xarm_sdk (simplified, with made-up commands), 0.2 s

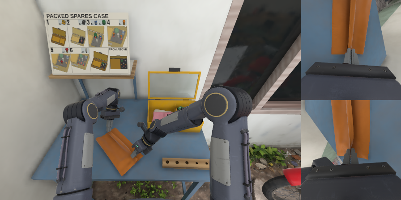R 365 88 40, -18 57 -80, 61 -57 -54, 2. L 525 258 40, -59 14 -80, -61 57 55, 2. Base. Head 0 41. Camera 58 1 697, 75 0 -66, 0 -100 0
right.set_servo_cartesian([364.6, 87.6, 39.7, -146.0, -14.3, 37.4])
right.set_gripper_position(19)
left.set_servo_cartesian([525.3, 257.5, 40.0, 145.4, -14.4, -123.4])
left.set_gripper_position(14)
base.move(0.0, 0.0, 0.0)
head.move(0.1, 41.4)

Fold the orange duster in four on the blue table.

right.set_servo_cartesian([364.4, 87.0, 38.1, -145.6, -14.6, 37.3])
right.set_gripper_position(15)
left.set_servo_cartesian([526.3, 257.0, 38.2, 145.4, -14.3, -123.5])
left.set_gripper_position(23)
base.move(0.0, -0.2, 0.0)
